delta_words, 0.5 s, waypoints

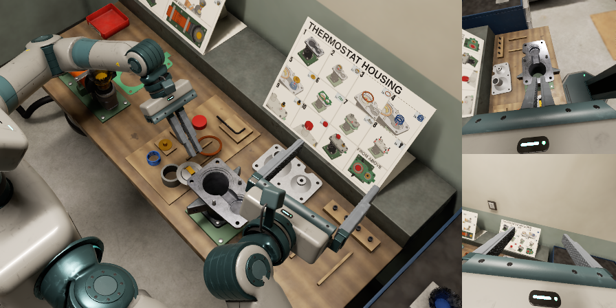R 163 752 445, 59 29 75, 79 0 -62, 128. L -91 1158 749, 41 78 -47, -75 0 -66, 9. Base. Camera 2234, 0 84 54, 100 0 0

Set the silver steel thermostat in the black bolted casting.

R left 1 tipaway 0 L left 21 down 134 away 39 tipaway 4 ccw 2 tipleft 2 open 29 B500500500
